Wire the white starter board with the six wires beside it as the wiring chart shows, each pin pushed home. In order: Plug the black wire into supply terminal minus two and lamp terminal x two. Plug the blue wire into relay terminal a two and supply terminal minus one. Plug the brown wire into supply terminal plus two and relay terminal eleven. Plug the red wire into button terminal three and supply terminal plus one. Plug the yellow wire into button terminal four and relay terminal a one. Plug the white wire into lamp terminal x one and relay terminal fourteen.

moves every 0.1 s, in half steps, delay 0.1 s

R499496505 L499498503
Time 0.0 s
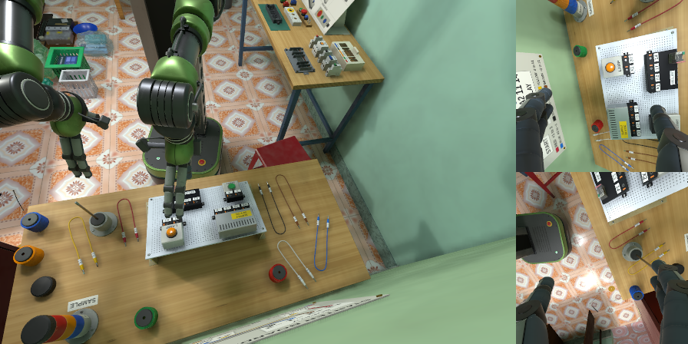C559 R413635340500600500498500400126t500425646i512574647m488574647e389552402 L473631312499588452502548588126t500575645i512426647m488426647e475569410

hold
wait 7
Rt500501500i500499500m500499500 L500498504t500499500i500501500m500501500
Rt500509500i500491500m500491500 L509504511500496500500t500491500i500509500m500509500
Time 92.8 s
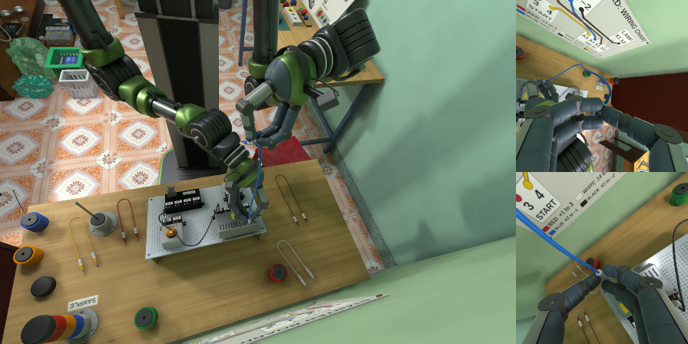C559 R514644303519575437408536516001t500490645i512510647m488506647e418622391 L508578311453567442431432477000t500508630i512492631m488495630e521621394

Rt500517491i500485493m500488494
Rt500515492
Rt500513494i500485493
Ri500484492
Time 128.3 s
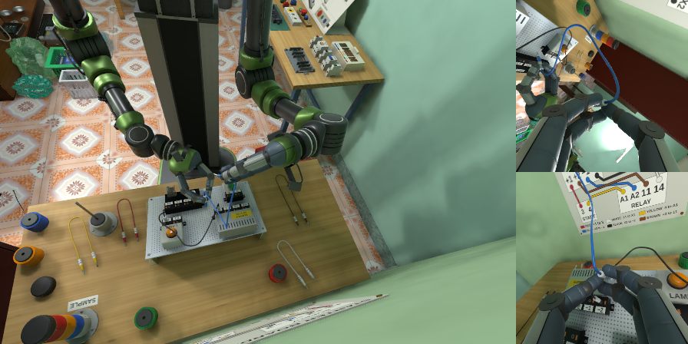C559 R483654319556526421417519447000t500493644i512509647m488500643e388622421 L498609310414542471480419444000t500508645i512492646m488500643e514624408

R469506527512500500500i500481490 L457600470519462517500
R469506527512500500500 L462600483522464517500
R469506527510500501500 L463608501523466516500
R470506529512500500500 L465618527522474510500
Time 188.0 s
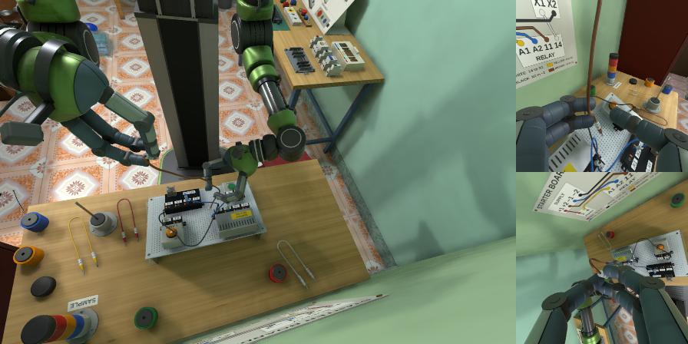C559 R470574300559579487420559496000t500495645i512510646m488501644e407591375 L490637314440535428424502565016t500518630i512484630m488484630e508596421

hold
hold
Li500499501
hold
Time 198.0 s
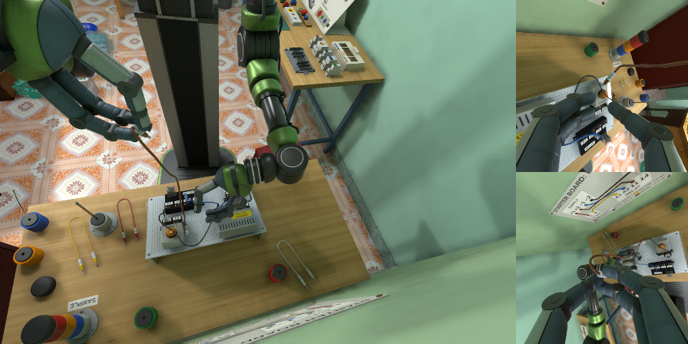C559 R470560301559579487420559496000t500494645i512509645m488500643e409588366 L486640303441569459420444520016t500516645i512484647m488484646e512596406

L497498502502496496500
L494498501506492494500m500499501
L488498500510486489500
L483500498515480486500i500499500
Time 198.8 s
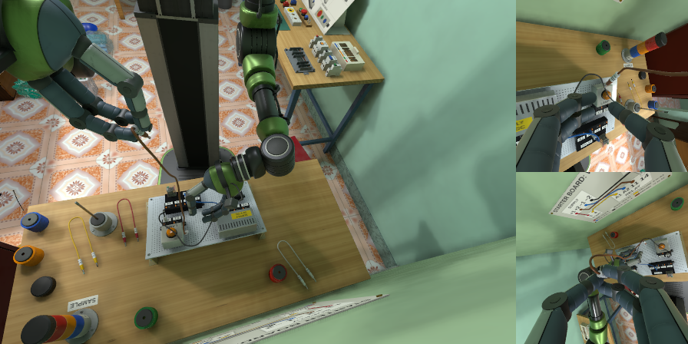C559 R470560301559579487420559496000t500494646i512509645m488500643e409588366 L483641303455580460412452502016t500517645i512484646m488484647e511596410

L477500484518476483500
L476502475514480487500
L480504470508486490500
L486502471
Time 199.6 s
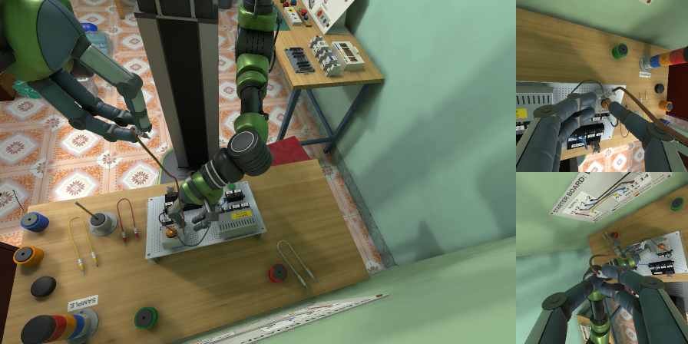C559 R470560300559579487420560496000t500494646i512509645m488500643e409588366 L478642296473590465409465480016t500517645i512484646m488484647e510596406

hold
L500498500498502501500
L499498498498504501500
L499498494499506503500
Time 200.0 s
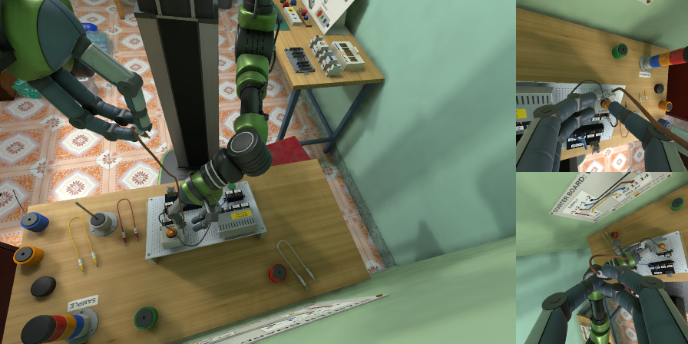C559 R470560301559579487420559496000t500494646i512509645m488500643e409588366 L478642296473590465409464480016t500517645i512484646m488484647e510596406

L497498490499508503500
L496498489498510504500
L496498489498510504500
L497498490499510505500
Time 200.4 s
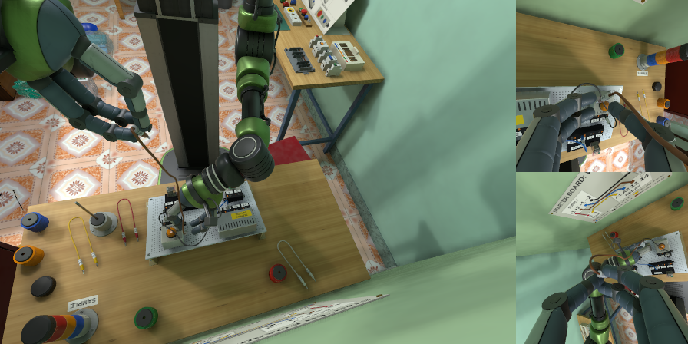C559 R470560301559579487420559496000t500494646i512509645m488500643e409588366 L477642294469589466408463485016t500517645i512484646m488484647e510596403

L498498492499508503500
Rt500515493 L497498495499506503500
hold
hold
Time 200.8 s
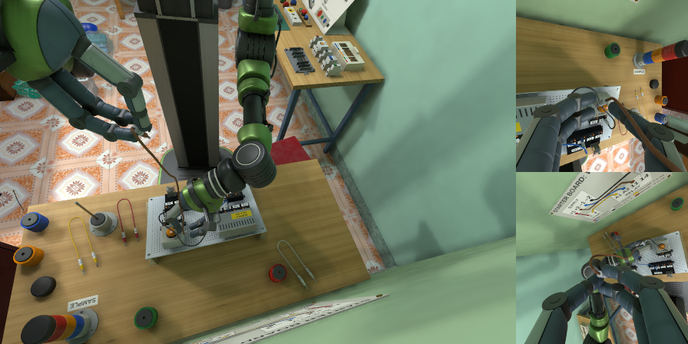C559 R470560301559579487420559496000t500494646i512509645m488500643e409588366 L477642293466588467409461489016t500517645i512484646m488484647e510595400

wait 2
L498500501
hold
Lt500497500i500504500m500505500
L498498501503500501500t500496500i500505500m500506500
Lt500496500
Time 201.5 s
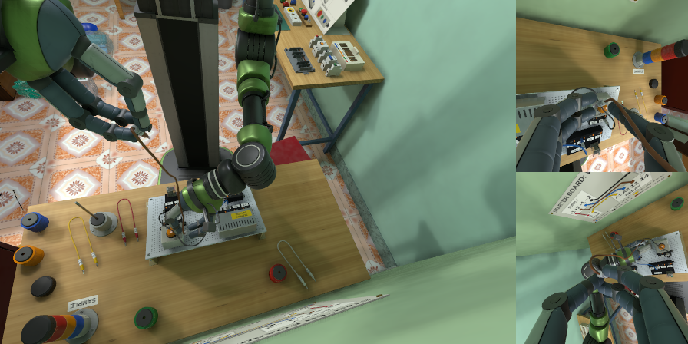C559 R470560301559579487420559496000t500494646i512509645m488500643e409588366 L477642293466588467409461489014t500516645i512485647m488486647e510595400

Lt500496500i500505500m500506499
Lt500496500i500505500m500506499
Lt500496500i500505500m500505500
Lt500496500i500505500m500504500
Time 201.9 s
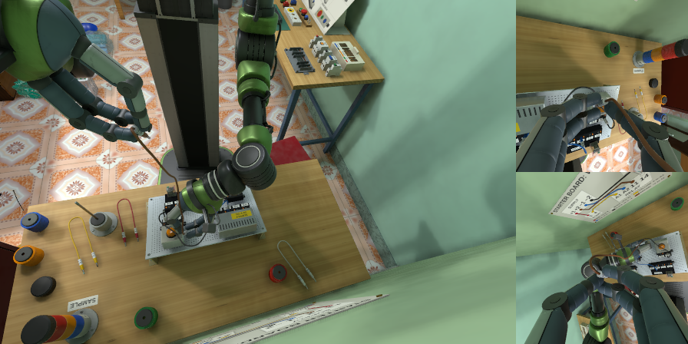C559 R470560301559579487420560496000t500494646i512509645m488500643e409588366 L477642293466588468409461489003t500512645i512491647m488493646e510595399

Lt500497498i500503498m500501499
Lt500490495i500509495m500506496
Lt500484491i500514492m500510494
Ri500482491 Li500515493m500510495
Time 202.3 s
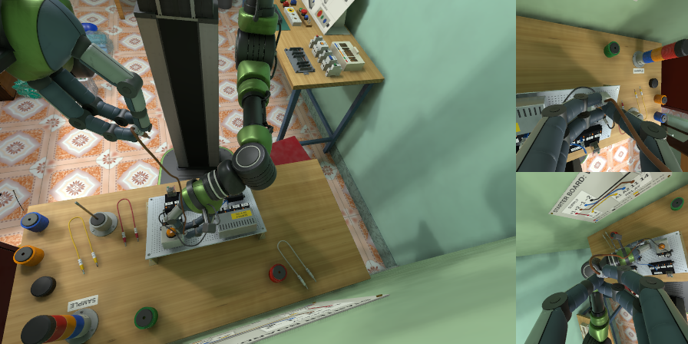C559 R470560301559579487420560496000t500494646i512509645m488500643e409588366 L477642292466588468409461489000t500508644i512491647m488497644e510595399

Li500516492
Lt500489495i500517492
hold
hold
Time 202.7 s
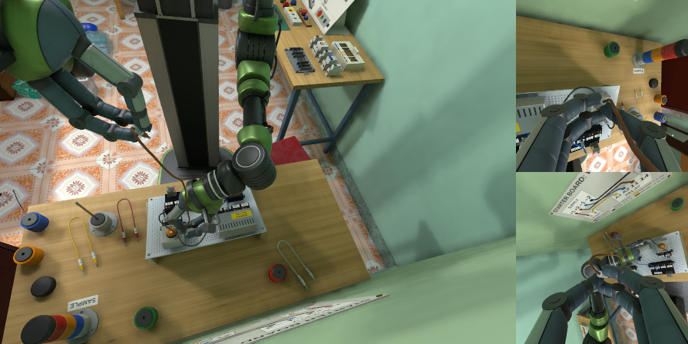C559 R470560301559579487420560496000t500494645i512509645m488500643e409588366 L477642292466588468409461489000t500506643i512491647m488500643e510595399

R501512509496496498500 L503500505497500499500
R503530517494492497500 L508502509495502499500
R508562530487484494500 L517506518490504499500
R514588543481478490500 L526508524486506499500
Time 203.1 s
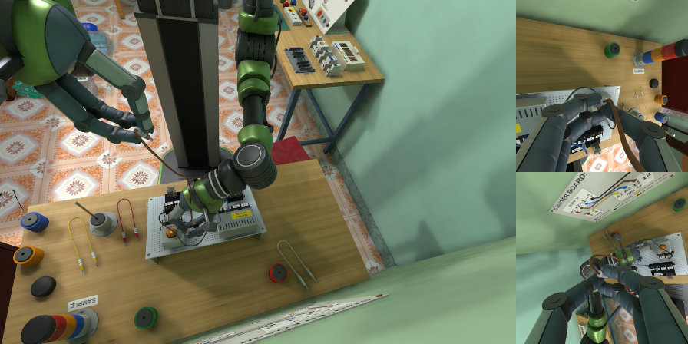C559 R470563302561578487421560493000t500494645i512509645m488500643e409588368 L477642293466588466409461490000t500506643i512491647m488500643e510595400

R516608555476474486500 L535512533480508498500
R517618562473472486500 L540514541477510497500
R518624566472472484500 L546516547475512496500
R519626568472470484500 L546516552473512497500
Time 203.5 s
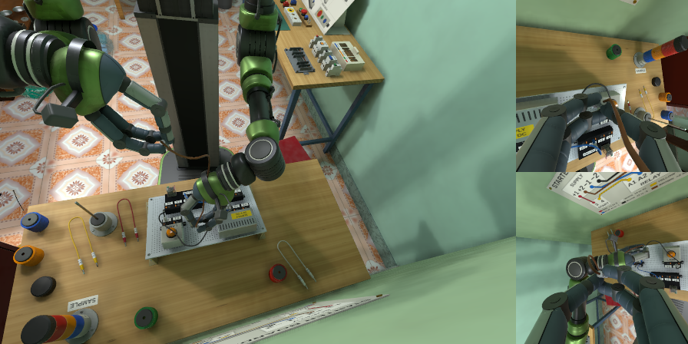C559 R473580310568572486427563473000t500494645i512509645m488500643e405594384 L483644298465584459408461499000t500506643i512491647m488500643e511596406

R519626568472472484500 L546516552472510496500
R517624569472472484500 L544516555472510496500i500518491
R517624569472472484500 L542516556471508494500
R516622572472472484500 L541516559471508494500
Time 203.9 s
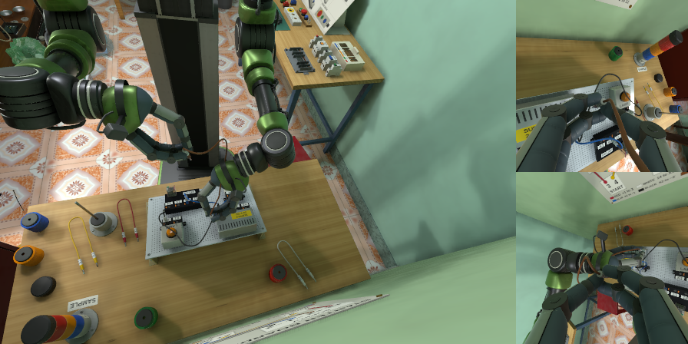C559 R477601321576563487439563453000t500494645i512509645m488500643e401596400 L491647306464577448407463510000t500506643i512491646m488500643e510596416

R516622574471474482500 L540514557471508494500
R515620577471474482500 L539514558471508494500
R515620577471476482500 L536512558471506494500
R513618578471476482500 L532514558471506494500
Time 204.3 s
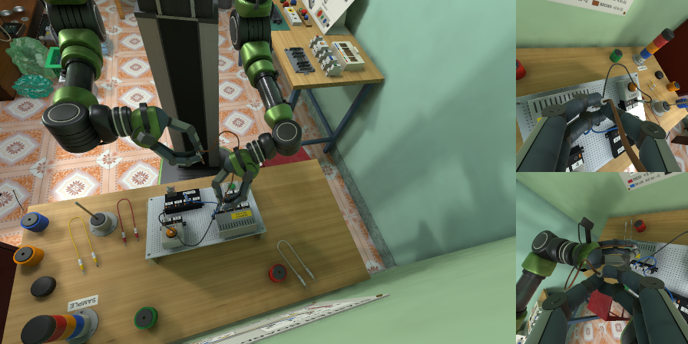C559 R480621333584554489453559434000t500494645i512509645m488500643e399596409 L498649315463569437407469520000t500506643i512491646m488500643e507596424

R512618581471476482500 L527512558471504494500
R511616582469476483500 L523512556471504494500
R512614583469476483500 L519514549474502495500
R510614585469476483500 L515518542476502495500t500490496
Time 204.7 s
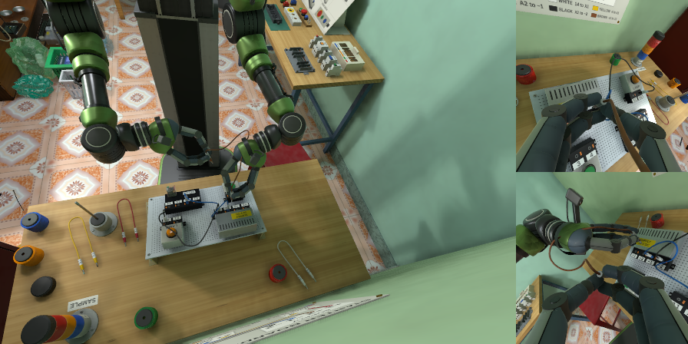C559 R482640346590543493469551420000t500494645i512509645m488500643e398596411 L503651324463558427407476527000t500506643i512491646m488500643e502595431

R510608580472476484500 L513528530481502495500
R508598577473478486500 L510536517486500496500
R504582567477482488500 L507536505491500496500
R504566558481484490500 L504532500t500489495i500519490m500507497
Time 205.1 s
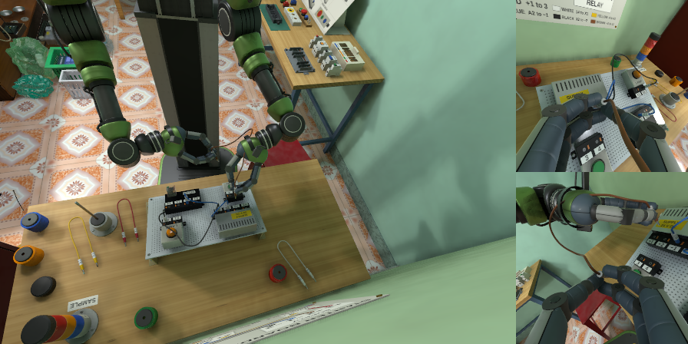C559 R484658359594534498484539409000t500494645i512509645m488500643e399596408 L505656328464551422407481530000t500507643i512492646m488500643e499594432

R500548544487488494500 L503524498
R499532531491492496500 L502516499
R498518517 L502508499
R501508509497498499500
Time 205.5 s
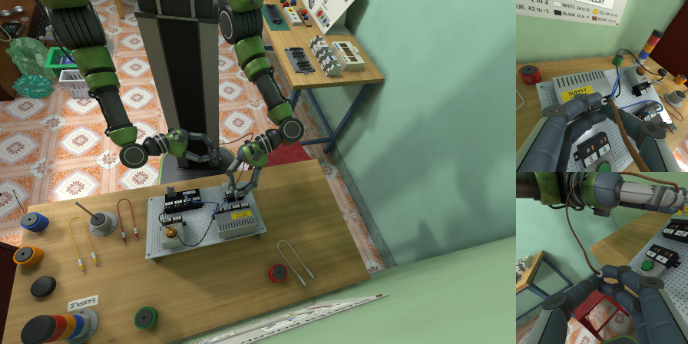C559 R485666366595530502491532406000t500494645i512509645m488500643e400596404 L506660328464550421407482531000t500507643i512492646m488500643e500595430

R500502504 L498500501
hold
hold
Rt500515492i500483492
L500502500
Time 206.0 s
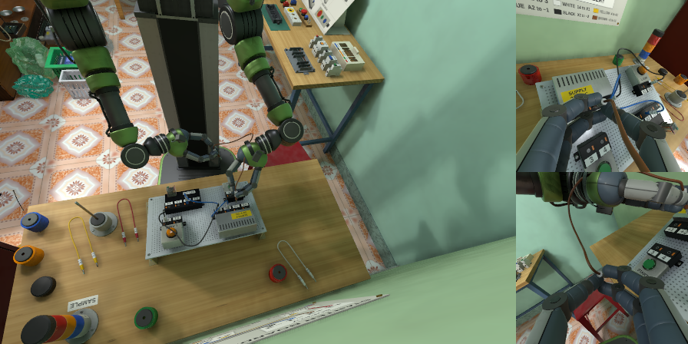C559 R485666366595530502492532406000t500494645i512509645m488500643e401596404 L506660328465550421406482531000t500507643i512492646m488500643e500595430

L501510497501500502500
L503520494502498503500
L504528491
L506530490502496503500
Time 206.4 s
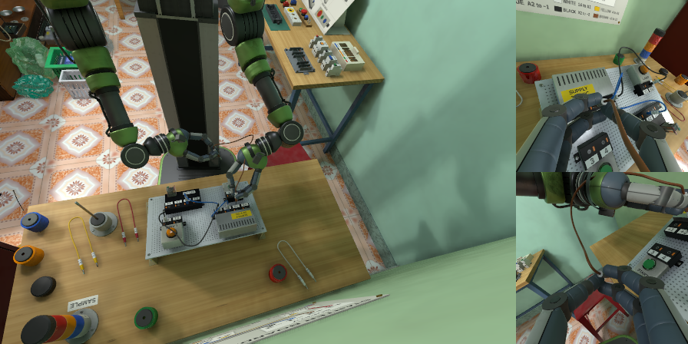C559 R485666366595530502492532406000t500494645i512510646m488500643e401596404 L506662327464550421407481530000t500507643i512492646m488500643e501595429

L504526491
L501518495
L499508498503498501500
L500502500
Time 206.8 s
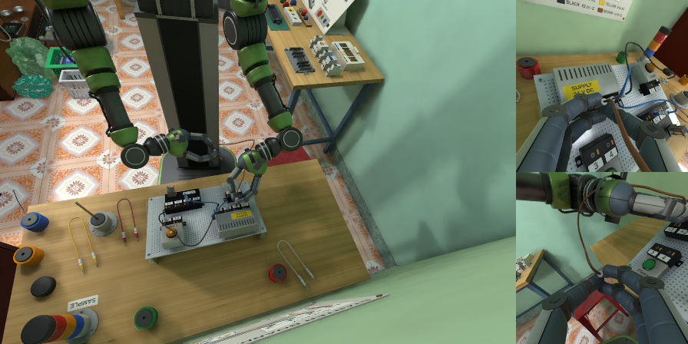C559 R485666366595530502492532406000t500494645i512510646m488500643e401596404 L507666325465550421406480529000t500507643i512492646m488500643e503595426

hold
L499498503500500500500
hold
Lt500490496i500520490
L501500502498502501500
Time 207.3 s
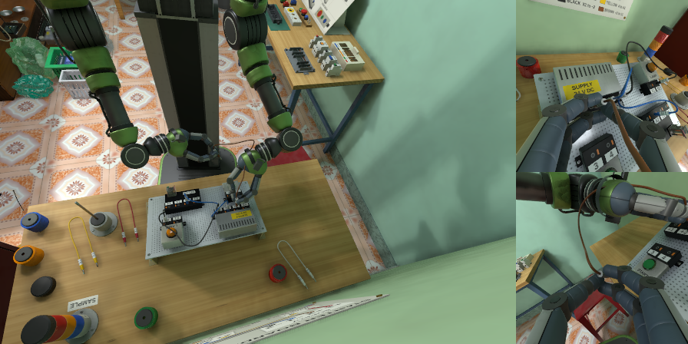C559 R485666366595530502492532406000t500494645i512510646m488500643e401596404 L507666325465551421406479528000t500507643i512492646m488500643e503595426

hold
L500502500
L500504500497500499500
L500504500
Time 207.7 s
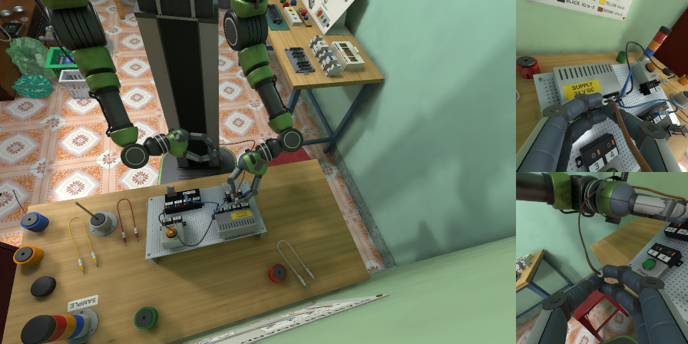C559 R485666366595530502492532406000t500494645i512510646m488500643e401596404 L507667325464550421407479529000t500508644i512492646m488501643e504596425

L500504500
L500504500500500500500
hold
L500504500
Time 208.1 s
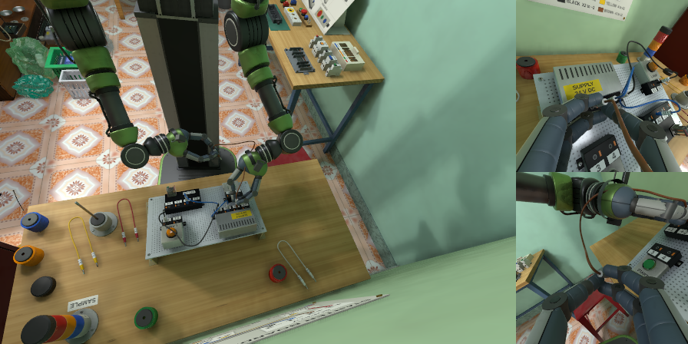C559 R485666366595530502492532406000t500494645i512510646m488500643e401596404 L507668325464550421407479529000t500508644i512492646m488501643e504596424

hold
L500504500
L500504500
hold
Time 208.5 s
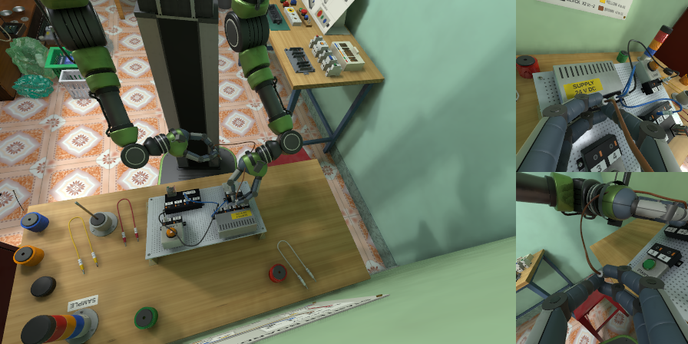C559 R485666366595530502492532406000t500494645i512510646m488500643e401596404 L507668325464550421407479529000t500508644i512492646m488501643e505596424

hold
hold
L499504498t500485493i500522487m500509495
L498506497t500477487i500528482m500515491
L500510496t500476486i500529482m500516490
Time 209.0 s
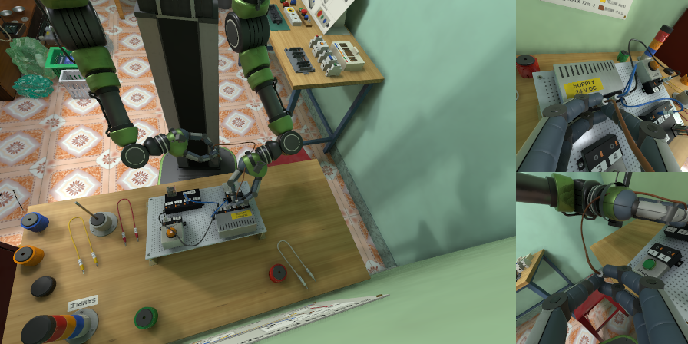C559 R485666366595530502492532406000t500494645i512510646m488500643e401596404 L507669324464550421407479529000t500508644i512493646m488501643e505596423

L500510496i500529482
L500508496
Li500529481
hold
